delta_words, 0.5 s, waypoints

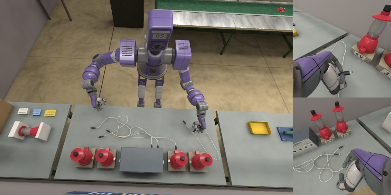R -298 1082 502, 70 72 0, -50 48 -72, 11, tips 17 28 106, 17 66 108, 6 43 74, -10 40 66. L 423 1176 342, -49 82 -31, -80 -27 54, 1, tips 18 -34 106, 19 -56 108, 6 -44 65, -10 -42 57. Base. Camera 1254, 3 88 48, 100 -3 0

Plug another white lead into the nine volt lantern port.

R right 0 open 1t500500500i500500500m500500500r500500500 L right 1 down 23 near 72 tipaway 4 ccw 35 tipleft 5 close 1t500496498i501505497m500500499r500499499 B500500500
